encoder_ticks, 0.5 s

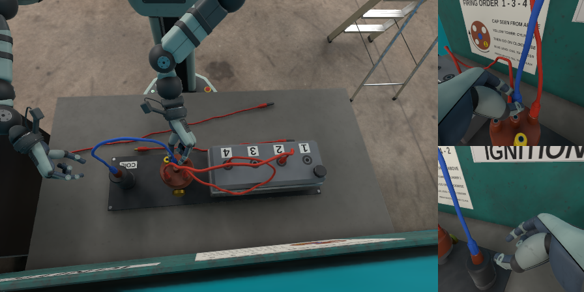R joints 107 40 36 60 -14 -32 -6, 683 -238 186, 2 77 -64, 100 -1 1, 14, tips 13 21 104, 13 58 105, 5 36 62, -9 34 55. L joints 114 -3 51 76 57 27 63, 679 15 192, 63 -43 -65, -57 -82 -1, 2, tips 12 -30 105, 13 -52 106, 6 -38 52, -8 -36 47. Torso joints 712. Base. Camera 896 73 829, -37 10 -92, 9 99 7
3270,2499,2462,2726,1885,1679,1980,14,13,21,104,13,58,105,5,36,62,-9,34,55,3349,2014,2629,2918,2693,2354,2770,2,12,-30,105,13,-52,106,6,-38,52,-8,-36,47,712,0,0,2048

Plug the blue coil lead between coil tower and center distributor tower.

3270,2499,2462,2726,1885,1679,1980,14,12,20,104,13,59,106,5,36,62,-9,34,55,3330,2005,2622,2913,2690,2368,2778,0,14,-48,98,16,-34,99,6,-38,52,-8,-36,46,712,0,0,2048
